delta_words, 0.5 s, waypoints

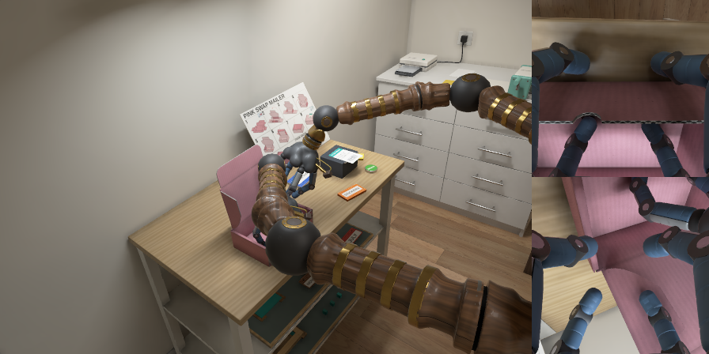R -11 754 1088, -53 84 -9, -85 -53 3, 76, tips 0 -46 179, 46 0 179, -3 50 180, -46 0 179. L -22 859 931, 6 100 -5, 8 -5 -100, 94, tips 0 56 179, 56 0 179, -2 -57 179, -57 -5 178. Base. Camera 1683, -5 54 84, 100 10 0

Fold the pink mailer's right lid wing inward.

R right 103 down 1 near 4 tipright 2 close 4i501500500m503496499r500500500 L right 2 up 26 near 2 tipnear 1 tipright 1 open 12t500500500i500500500m498489503r492496503 B500500500
